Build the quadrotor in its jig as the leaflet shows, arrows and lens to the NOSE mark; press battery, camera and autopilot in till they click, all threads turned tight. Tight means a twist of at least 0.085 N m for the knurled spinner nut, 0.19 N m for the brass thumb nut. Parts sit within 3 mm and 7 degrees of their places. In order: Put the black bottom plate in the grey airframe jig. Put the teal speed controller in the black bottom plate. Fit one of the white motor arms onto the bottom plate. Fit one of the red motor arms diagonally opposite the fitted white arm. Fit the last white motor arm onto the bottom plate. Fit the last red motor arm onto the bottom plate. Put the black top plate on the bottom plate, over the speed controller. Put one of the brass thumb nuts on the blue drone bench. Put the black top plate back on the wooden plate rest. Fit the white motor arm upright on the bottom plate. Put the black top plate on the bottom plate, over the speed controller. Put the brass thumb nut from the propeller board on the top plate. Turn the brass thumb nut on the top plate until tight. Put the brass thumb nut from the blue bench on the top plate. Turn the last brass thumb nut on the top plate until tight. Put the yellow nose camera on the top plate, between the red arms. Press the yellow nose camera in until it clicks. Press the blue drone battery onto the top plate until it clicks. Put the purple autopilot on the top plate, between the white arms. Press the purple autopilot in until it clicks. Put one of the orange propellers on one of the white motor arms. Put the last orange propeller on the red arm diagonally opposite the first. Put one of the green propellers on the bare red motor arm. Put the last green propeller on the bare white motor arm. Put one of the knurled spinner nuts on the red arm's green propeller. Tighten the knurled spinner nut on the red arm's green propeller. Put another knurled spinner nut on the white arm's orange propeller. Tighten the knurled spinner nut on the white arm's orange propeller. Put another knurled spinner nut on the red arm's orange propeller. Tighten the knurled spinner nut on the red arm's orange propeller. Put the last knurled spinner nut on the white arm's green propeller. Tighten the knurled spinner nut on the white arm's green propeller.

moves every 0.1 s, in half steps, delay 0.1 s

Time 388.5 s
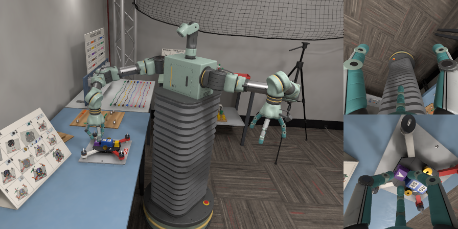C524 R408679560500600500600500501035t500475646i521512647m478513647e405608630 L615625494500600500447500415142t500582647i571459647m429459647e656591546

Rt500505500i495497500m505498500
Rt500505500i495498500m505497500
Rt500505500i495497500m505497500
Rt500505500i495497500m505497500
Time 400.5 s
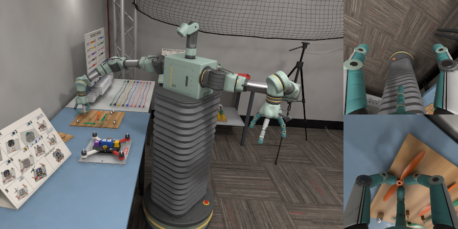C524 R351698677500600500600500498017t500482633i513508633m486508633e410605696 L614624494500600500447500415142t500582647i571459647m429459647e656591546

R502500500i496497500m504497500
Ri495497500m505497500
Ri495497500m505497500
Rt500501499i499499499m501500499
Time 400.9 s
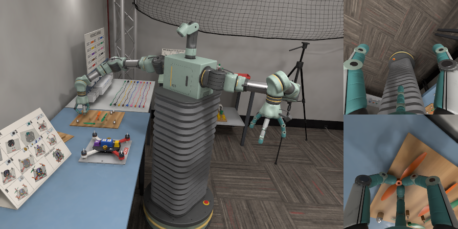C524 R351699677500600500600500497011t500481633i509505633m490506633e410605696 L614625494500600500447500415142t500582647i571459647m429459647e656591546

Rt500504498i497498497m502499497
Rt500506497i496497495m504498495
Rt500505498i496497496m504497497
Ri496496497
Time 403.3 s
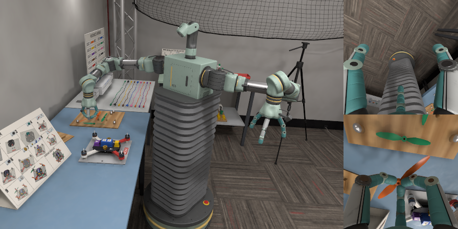C524 R385677611500600500591500458008t500482632i507505632m492505632e402602675 L614625494500600500447500415142t500582647i571459647m429459647e656591546

R572494367498524500500
R565502379498522500500
R551516407498516500500
R535526438500512500500t500505498i498496498m503497497
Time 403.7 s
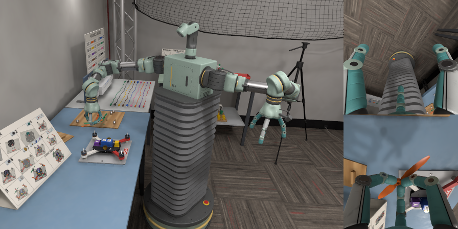C524 R394676593500600500586500449008t500482632i507505632m492505632e401605662 L614625494500600500447500415142t500582647i571459647m429459647e656591546

R518526470
R508518488
hold
hold
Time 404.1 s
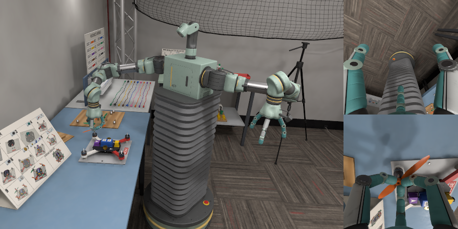C524 R399680585500600500583500444008t500482633i508505633m492505632e401608654 L615625494500600500447500415142t500582647i571459647m429459647e656591546

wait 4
R500498504
R498500506
hold
hold
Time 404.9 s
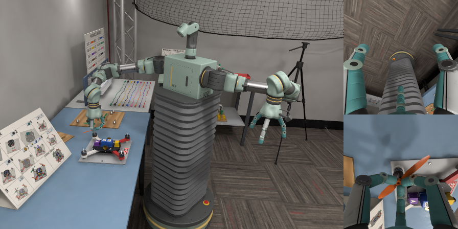C524 R399681585500600500583500444008t500482633i508505633m492505632e401609654 L615625494500600500447500415142t500582647i571459647m429459647e656591546

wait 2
R500498502500498500500
R498500500500494500500
R498502500500492500500
R498504500
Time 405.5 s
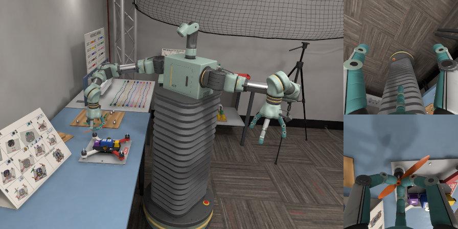C524 R398681585500600500584500445008t500482633i508505633m492505632e401609654 L615625494500600500447500415142t500582647i571459647m429459647e656591546

R500506502
R500506502
R500508504
R500508502
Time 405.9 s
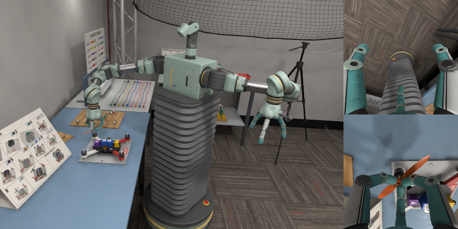C524 R398682585500600500585500447008t500482633i508505633m492505632e401609654 L615625494500600500447500415142t500582647i571459647m429459647e656591546

R500512504
R500498502
hold
Rt500505497m502496498
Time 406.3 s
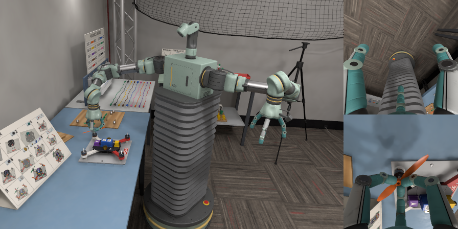C524 R398682585500600500585500447008t500482633i508505632m492505632e401609654 L615625494500600500447500415142t500582647i571459647m429459647e656591546

hold
hold
hold
hold
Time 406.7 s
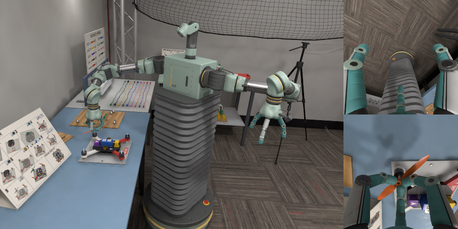C524 R398682584500600500585500447008t500482632i508505632m492504632e401609654 L615625494500600500447500415142t500582647i571459647m429459647e656591546

R502498502500502500500
R502498502500504500500
R502500500
R502506502
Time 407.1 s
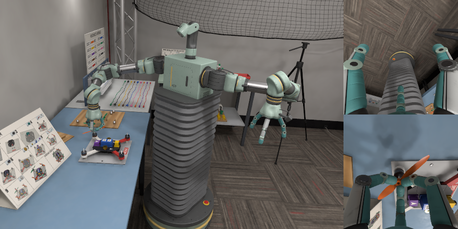C524 R398682584500600500584500446008t500482632i508505632m491504632e401609654 L615625494500600500447500415142t500582647i571459647m429459647e656591546

R500508502
R500510502
R500510502
R500510502
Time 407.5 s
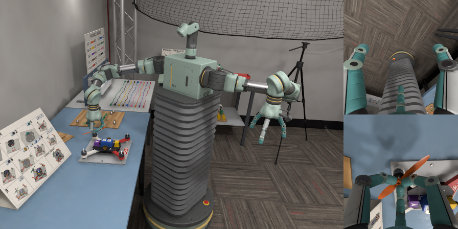C524 R398684584500600500584500446008t500482632i508505632m491504632e401610653 L615625494500600500447500415142t500582647i571459647m429459647e656591546

R500512502
R500512502
R500512502
R500510502
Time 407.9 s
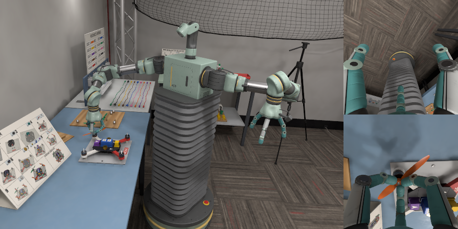C524 R398686584500600500584500446008t500482632i508505632m491504632e402611653 L615625494500600500447500415142t500582647i571459647m429459647e656591546

R500506502
hold
hold
Rt500503498i499497499m501498499
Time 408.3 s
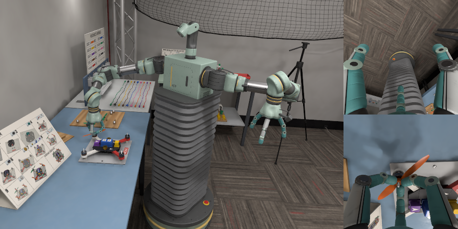C524 R398687584500600500584500446008t500482632i508505632m491504632e402612653 L615625494500600500447500415142t500582647i571459647m429459647e656591546

Rt500501500i500499500m501500500
R500498502t500499500i501501500m499501500
Rt500498500i502501500m497501500
Rt500496500i504502500m496502500
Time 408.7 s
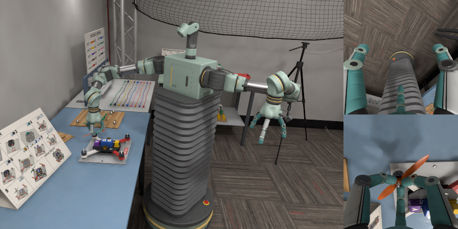C524 R398687584500600500584500446010t500481633i508506632m491505632e402612653 L615625494500600500447500415142t500582647i571459647m429459647e656591546

R500496504t500494500i508504500m492504500
R500484504t500491501i512506500m491506500
R500470504t500495501i506503500m495503500
R500456510498498500500t500497500i506503500m495504500
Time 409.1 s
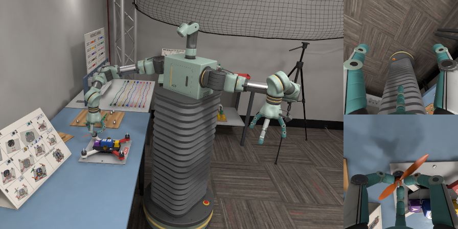C524 R398686584500600500584500446028t500473633i517510632m483509632e402611653 L615625494500600500447500415142t500582647i571459647m429459647e656591546

R496450524500496500500t500502499
R489454558500490500500t500503499
R483462592500482500500t500503500
R477476628500474498500
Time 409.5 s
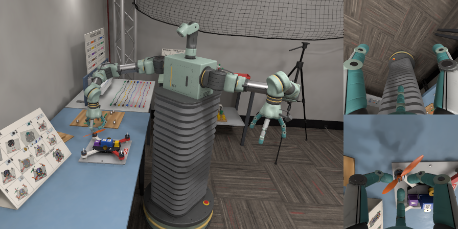C524 R397679588500600500586500448033t500475632i521512632m480512632e401607660 L615625494500600500447500415142t500582647i571459647m429459647e656591546

R472484648500470498500
R470494660500468498500
R470500664500466500500
R470506666500466500500
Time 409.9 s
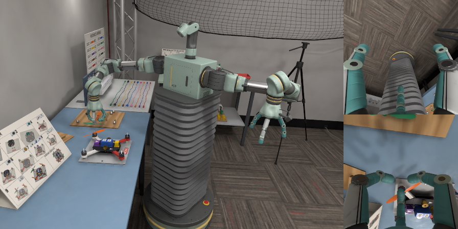C524 R393677610500600500593500462033t500476633i521512632m479512632e404602682 L615625494500600500447500415142t500582647i571459647m429459647e656591546

R470510666500466500500
R470512664500466500500
R470516664500466500500
R470520664500466500500
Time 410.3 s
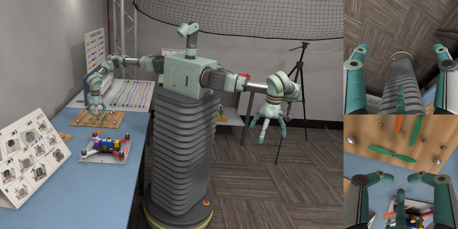C524 R389679633500600500597500478033t500476633i521512632m479512632e410599697 L614625494500600500447500415142t500582647i571459647m429459647e656591546

R470526662500468500500
R470532654500470500500
R474540640500472500500
R481544608500478502500
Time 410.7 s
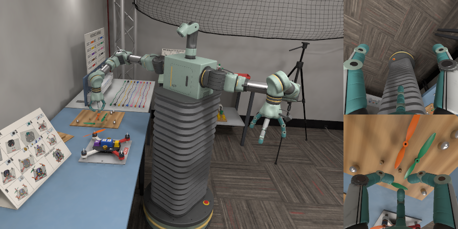C524 R384683660501600499600499497033t500476633i521512632m479512632e420594713 L614625494500600500447500415142t500582647i571459647m429459647e656591545

R487546574500484502500
R494536540
R498524518
R500510506
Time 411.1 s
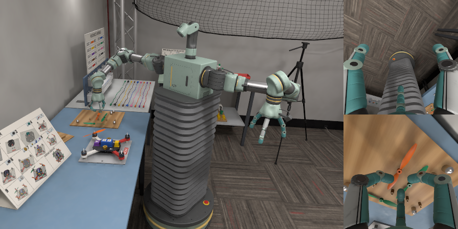C524 R381690672500600499600500506033t500476633i521512632m479512632e422593715 L614624494500600500447500415142t500582647i571459647m429459647e656591545

hold
hold
hold
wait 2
R502498500
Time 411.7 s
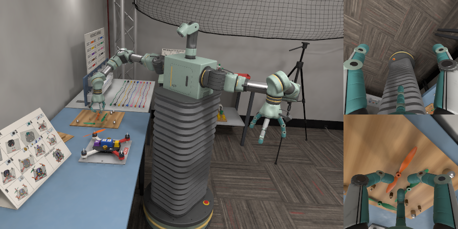C524 R381691672500600500600500506033t500476633i521512632m479512632e421593715 L614625494500600500447500415142t500582647i571459647m429459647e656591545

R502498498
hold
hold
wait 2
R500522502
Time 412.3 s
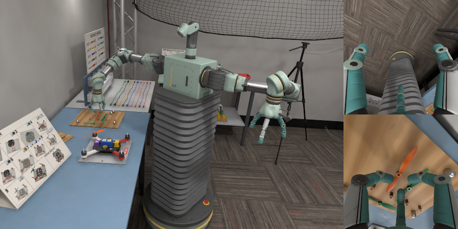C524 R381691672500600500600500506033t500476633i521512632m479512632e421593715 L614625494500600500447500415142t500582647i571459647m429459647e656591545

R500544502502500500500
R500548502
R500534502
hold
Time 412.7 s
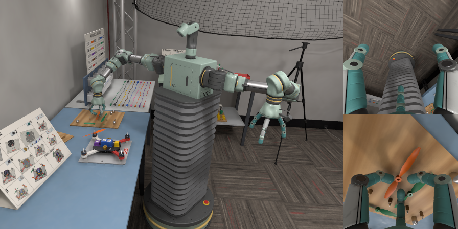C524 R381698672500600500600500506033t500476633i521512632m479512632e419596712 L614625494500600500447500415142t500582647i571459647m429459647e656591545

hold
hold
hold
R502498502
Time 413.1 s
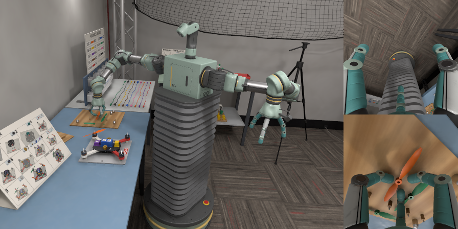C524 R381698672500600500600500506033t500476633i521512632m479512632e419596712 L614625494500600500447500415142t500582647i571459647m429459647e656591545

hold
Rt500505500i496498500m504497500
hold
Ri496498500
Rt500503500i496498500m504498500
Rt500503500i496498500m504498500
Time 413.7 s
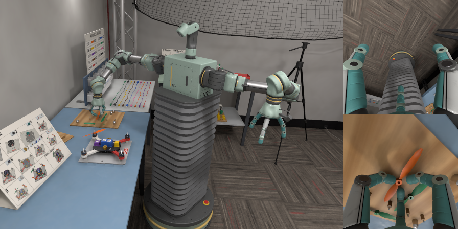C524 R381698672500600501600500506023t500481633i517510632m483510632e419596712 L614625494500600500447500415142t500582647i571459647m429459647e656591545

Rt500503500i496497500m504498500
Rt500504500i496497500m504498500
Rt500499500i496497500m504498500
Ri496497500m504497500
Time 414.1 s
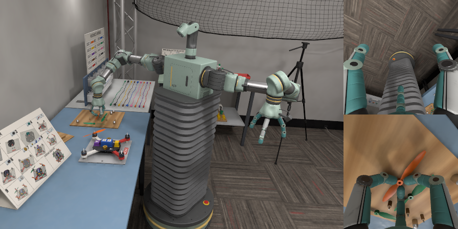C524 R381698672500600501600500506015t500484633i513508632m487508633e419596712 L614625494500600500447500415142t500582647i571459647m429459647e656591545

R502500502i496497500m504497500
Ri496497500m504497500
Ri500499500m504497500
R500500500t500502499i499499499m501499499
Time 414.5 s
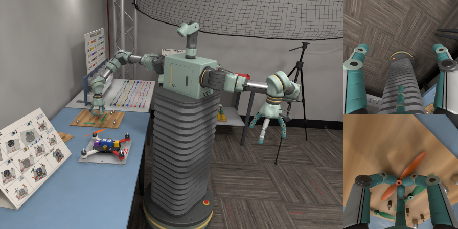C524 R381698672500600501600500506010t500481633i509505633m491505633e419596712 L614625494500600500447500415142t500582647i571459647m429459647e656591545

Rt500505498i496498497m503498497
Rt500506497i494497496m504498496
hold
R502500502t500504498i496497497
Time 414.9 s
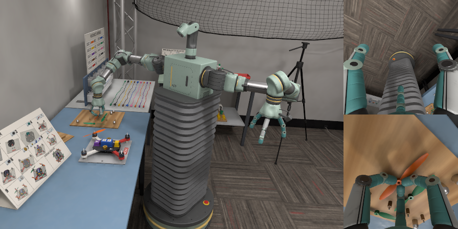C524 R381699672500600501600500506008t500483633i508506632m492505632e419596712 L614625494500600500447500415142t500582647i571459647m429459647e656591545

Ri496496497
hold
hold
hold
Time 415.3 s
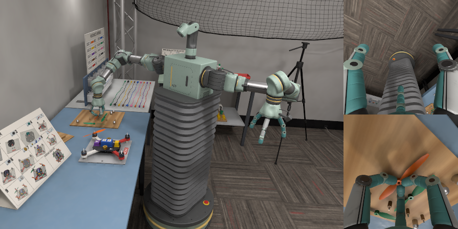C524 R381699672500600500600500506008t500483633i508505632m492505632e419596712 L614625494500600500447500415142t500582647i571459647m429459647e656591545

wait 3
R502484500
R504470496500502500500
R512454476498504500500
R525448452498506500500
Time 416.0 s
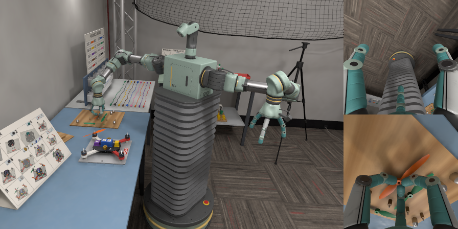C524 R382696672500600500600500505008t500483633i508505632m492505632e420595713 L614624494500600500447500415142t500582647i571459647m429459647e656591545

R541446416500510500500
R555448387500514500500
R566452363500518500500
R572458353500520500500
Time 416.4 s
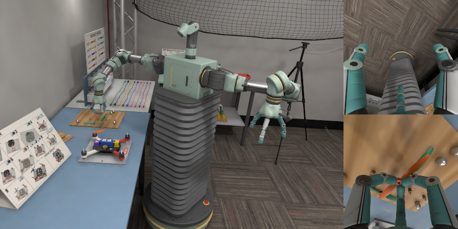C524 R389688656500600500600500499008t500483633i508505632m492505632e418595711 L614625494500600500447500415142t500582647i571459647m429459647e656591545

R574464349500520500500
R574468349500520500500
R576470349500520500500e445536391
R576472349500520500500
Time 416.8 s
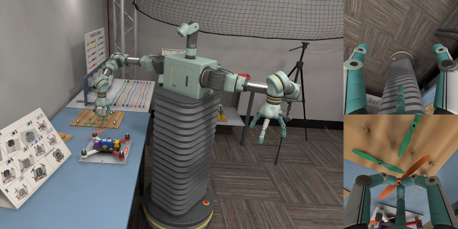C524 R400683633500600500599500488008t500483633i508505632m492505632e411601698 L614625494500600500447500415142t500582647i571459647m429459647e656591545

R576474347500520500500
R576476347500520498500
R576478347498520498500
R576480347498520500500
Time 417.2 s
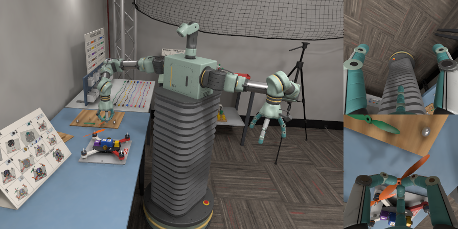C524 R410680612500600501598500478008t500483633i508505632m492505632e405605683 L614625494500600500447500415142t500582647i571459647m429459647e656591545

R576482347498520500500
R576484349500520500500
R576484349500520500500
R576486347500520500500
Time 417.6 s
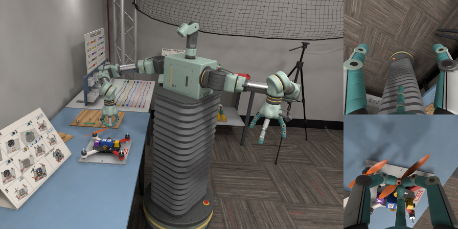C524 R423677585501600500594500467008t500483633i508505632m492505632e402611651 L615625494500600500447500415142t500582647i571459647m429459647e656591546

R576488347498520500500
R576492347498520500500
R574494349498520500500
R574496351498520500500
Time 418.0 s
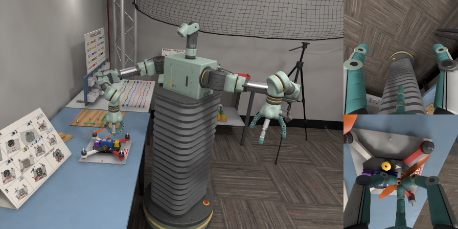C524 R435676560501600500590500457008t500483633i508505632m492505632e408614625 L615625494500600500447500415142t500582647i571459647m429459647e656591546

R572502355498518500500
R568508367498518500500
R553518397
R537526430498510500500
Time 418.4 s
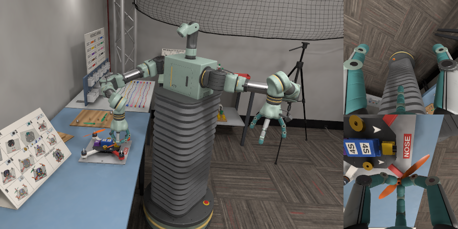C524 R445677539501600500585499448008t500483633i508505632m492505632e419616604 L615625494500600500447500415142t500582647i571459647m429459647e656591546

R518524464
R508518486
hold
hold
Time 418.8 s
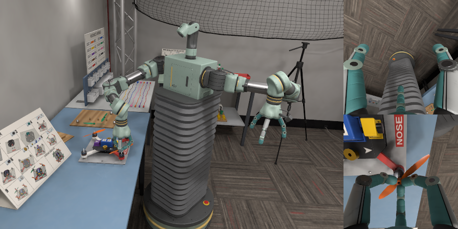C524 R448681534501600500584499446008t500483633i508505632m492505632e423618600 L615625494500600500447500415142t500582647i571459647m429459647e656591546

hold
hold
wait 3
R498498506
hold
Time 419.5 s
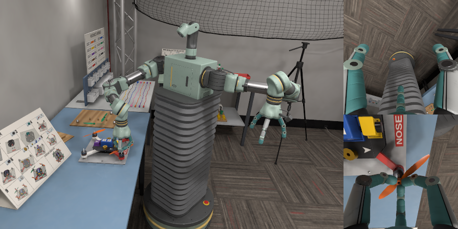C524 R448681534501600499584499446008t500483633i508505632m492505632e423618600 L615625494500600500447500415142t500582647i571459647m429459647e656591546

hold
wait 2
R498496504502498500500
R496498504502496500500i496495497m503499498
R496498504500494500500
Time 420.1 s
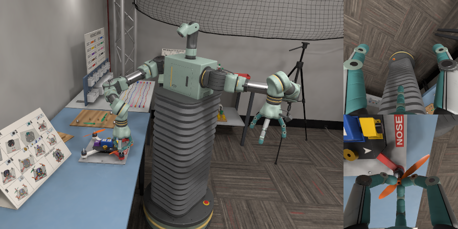C524 R448681534501600500585499447008t500483633i508505632m492505632e423618600 L615625494500600500447500415142t500582647i571459647m429459647e656591546

R498502504
R500504504
R500506504
R500506504
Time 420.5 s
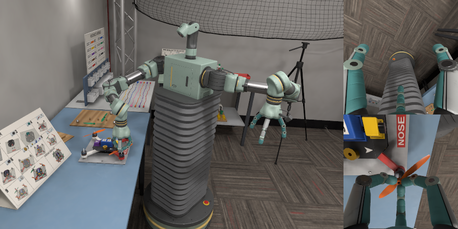C524 R447681534501600500586499449008t500483633i508505632m492505632e423618601 L615625494500600500447500415142t500582647i571459647m429459647e656591546

R500508504
R500512504
R500496502
hold
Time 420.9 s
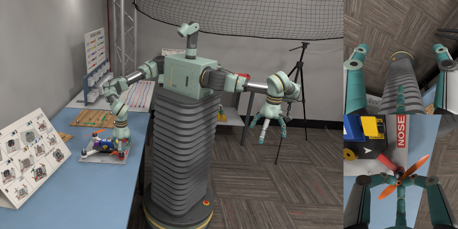C524 R447682534501600500586499449008t500483633i508505632m493505632e423619601 L615625494500600500447500415142t500582647i571459647m429459647e656591546

hold
R500496502
hold
Rm502497498
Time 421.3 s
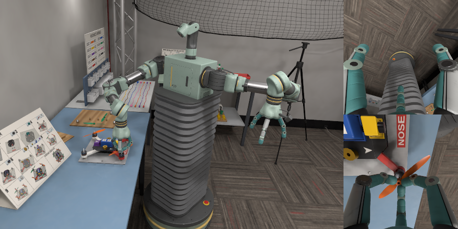C524 R447682534501600500586499449008t500483633i508505632m493506632e423619601 L615625494500600500447500415142t500582647i571459647m429459647e656591546

hold
hold
R502498502500498500500
R502502502
R502506502
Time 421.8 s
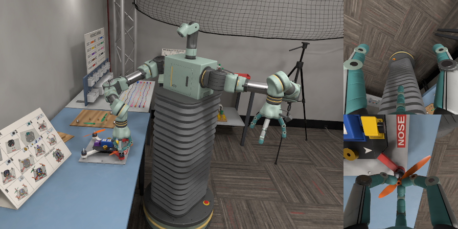C524 R447682534501600500586499449008t500483633i508505632m493505632e423619601 L615625494500600500447500415142t500582647i571459647m429459647e656591546

R500510502
R500512502
R500498502
R500490504
